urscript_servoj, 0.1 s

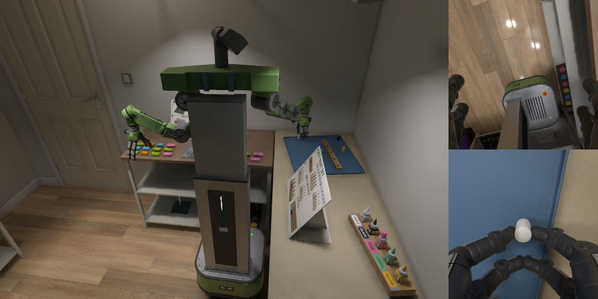R joints 25 54 -5 37 147 104 106, 617 -445 46, 0 0 -100, 96 29 0, 11, tips 18 -13 146, 18 14 145, -18 5 142, -18 -5 142. L joints 91 -36 90 63 71 -160 142, 78 543 186, 0 0 -100, 96 -30 0, 126, tips 18 74 147, 18 -74 147, -18 -74 147, -18 74 147. Torso joints 731. Base. Camera -1195 -259 1061, 82 18 -54, 18 -98 -5
servoj([0.4321, 0.9432, -0.0833, 0.6418, 2.5730, 1.8122, 1.8429]) # right
rq_move(232) # right
set_thumb([0.018, -0.013, 0.146]) # right
set_index([0.018, 0.014, 0.145]) # right
set_middle([-0.018, 0.005, 0.142]) # right
set_ring([-0.018, -0.005, 0.142]) # right
servoj([1.5852, -0.6313, 1.5684, 1.1069, 1.2332, -2.7896, 2.4863]) # left
rq_move(0) # left
set_thumb([0.018, 0.074, 0.147]) # left
set_index([0.018, -0.074, 0.147]) # left
set_middle([-0.018, -0.074, 0.147]) # left
set_ring([-0.018, 0.074, 0.147]) # left
set_torso([0.731])
set_base([0.000, 0.000, 0.0000])

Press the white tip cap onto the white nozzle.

servoj([0.4326, 0.7555, 0.0325, 0.8550, 2.4718, 2.0139, 1.6977]) # right
rq_move(255) # right
set_thumb([0.018, 0.014, 0.131]) # right
set_index([0.018, -0.023, 0.123]) # right
set_middle([-0.018, -0.024, 0.124]) # right
set_ring([-0.018, 0.024, 0.124]) # right
servoj([1.5861, -0.6311, 1.5685, 1.1066, 1.2337, -2.7898, 2.4858]) # left
set_base([0.000, 0.000, 0.0001])
